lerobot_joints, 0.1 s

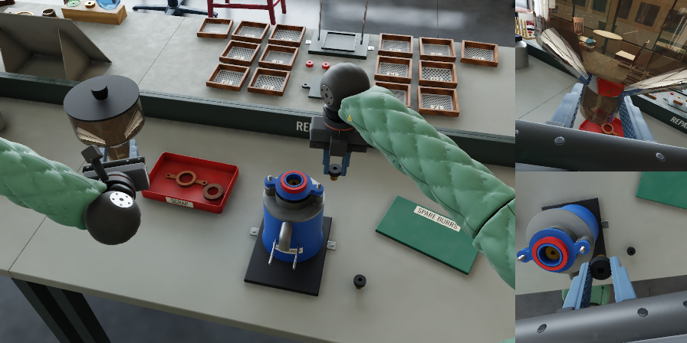R joints 111 44 -99 95 -75 94 -138, 814 -232 287, 0 0 -100, 15 -99 0, 25. L joints 133 36 -121 137 -138 109 -59, 668 180 371, 86 48 -16, 49 -87 0, 47. Torso joints 505. Base. Camera 103 -318 1016, 65 24 -72, 31 -95 -4
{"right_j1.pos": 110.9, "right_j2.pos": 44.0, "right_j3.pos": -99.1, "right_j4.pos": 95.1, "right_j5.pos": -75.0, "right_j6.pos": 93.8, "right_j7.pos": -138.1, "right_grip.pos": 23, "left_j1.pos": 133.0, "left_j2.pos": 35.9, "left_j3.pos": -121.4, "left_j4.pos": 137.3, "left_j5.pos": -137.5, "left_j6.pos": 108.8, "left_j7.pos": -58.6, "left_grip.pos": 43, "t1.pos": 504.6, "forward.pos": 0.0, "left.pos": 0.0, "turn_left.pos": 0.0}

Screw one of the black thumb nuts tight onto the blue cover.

{"right_j1.pos": 110.8, "right_j2.pos": 39.8, "right_j3.pos": -98.5, "right_j4.pos": 94.7, "right_j5.pos": -74.1, "right_j6.pos": 93.2, "right_j7.pos": -141.6, "right_grip.pos": 0, "left_j1.pos": 133.1, "left_j2.pos": 35.8, "left_j3.pos": -121.4, "left_j4.pos": 137.3, "left_j5.pos": -137.6, "left_j6.pos": 108.8, "left_j7.pos": -58.6, "left_grip.pos": 34, "t1.pos": 504.8, "forward.pos": 0.0, "left.pos": 0.0, "turn_left.pos": 0.0}
